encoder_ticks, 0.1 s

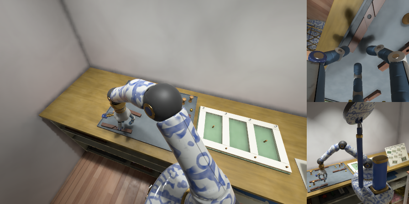R joints -55 46 8 86 -8 50 62, 323 462 88, 0 -1 -100, 100 6 0, 38, tips 0 -27 147, 23 14 147, -23 13 147. Torso joints 573. Base. Camera 12 177 772, 60 21 -78, 33 -94 0
1425,2568,2143,3021,1959,2615,2759,38,0,-27,147,23,14,147,-23,13,147,573,0,0,2048

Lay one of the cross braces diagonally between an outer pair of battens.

1406,2610,2141,2970,1957,2618,2772,38,0,-27,147,23,14,147,-24,13,147,573,0,0,2048
